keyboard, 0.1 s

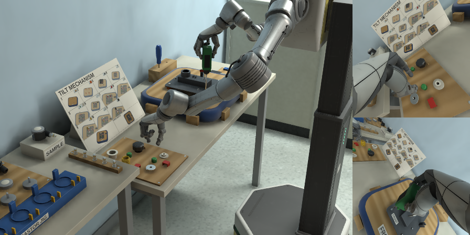R 137 842 2149, -1 100 0, -100 0 -2, 35, tips 14 25 134, 27 76 135, 7 77 135, -11 47 60. L -95 1016 1686, 0 100 0, 88 0 -48, 15, tips 15 -29 134, 16 -72 135, 7 -47 80, -11 -43 71. Base. Camera 1116, 0 48 88, 100 0 0

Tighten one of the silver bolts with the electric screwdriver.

R> f1 x15
